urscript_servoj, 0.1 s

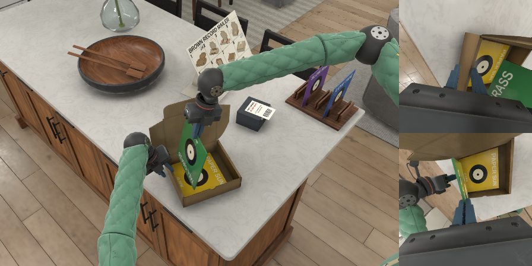R joints 107 15 -103 89 108 -67 84, 801 164 1188, 5 25 -97, -22 -94 -25, 3. L joints 72 46 -76 85 101 -79 22, 865 254 985, -10 -42 -90, -20 -88 43, 26. Torso joints 761. Base. Camera 141 614 2049, 56 -39 -73, -57 -82 0
servoj([1.8632, 0.2665, -1.7945, 1.5600, 1.8779, -1.1735, 1.4610]) # right
rq_move(248) # right
servoj([1.2528, 0.8097, -1.3219, 1.4821, 1.7584, -1.3827, 0.3781]) # left
rq_move(194) # left
set_torso([0.761])
set_base([0.000, 0.000, 0.0000])

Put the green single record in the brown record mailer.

servoj([1.8559, 0.2584, -1.7939, 1.5424, 1.8731, -1.1702, 1.4556]) # right
rq_move(255) # right
servoj([1.2528, 0.8084, -1.3270, 1.4832, 1.7502, -1.3834, 0.3813]) # left
rq_move(196) # left
